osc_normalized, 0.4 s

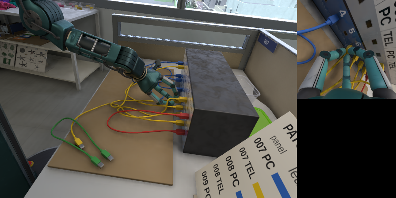R 469 -291 49, 59 -55 -58, -38 -83 41, 8, tips 0 -11 153, 11 7 152, -10 6 153. Base. Camera 35 -687 442, 52 64 -57, 81 -59 7

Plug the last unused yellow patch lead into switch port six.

[0.000, 0.000, 0.000, 0.000, 0.000, 0.000, 1.00, 0.000, 0.032, -0.023, -0.047, -0.026, -0.029, 0.047, -0.029, -0.033, 0.000, 0.000, 0.000]
